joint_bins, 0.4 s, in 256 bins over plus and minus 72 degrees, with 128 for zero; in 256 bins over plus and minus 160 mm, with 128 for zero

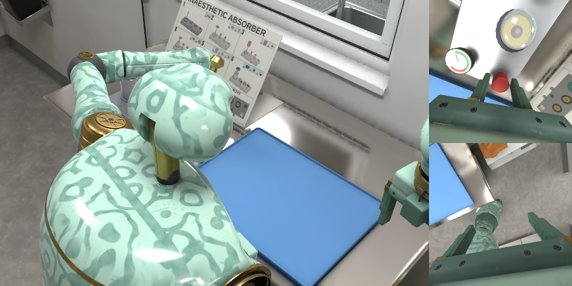R joints 141 61 -95 118 -109 141 -170, 331 -279 361, 0 0 -100, -5 -100 0, 110. L joints 77 78 -78 98 116 -100 165, 428 467 66, 0 0 -100, 92 39 0, 42. Torso joints 356. Base. Camera -208 -497 993, 44 61 -66, 81 -58 0

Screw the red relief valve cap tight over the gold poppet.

128 128 128 128 128 128 128 255 128 128 128 128 128 128 130 44 128 128 128 128
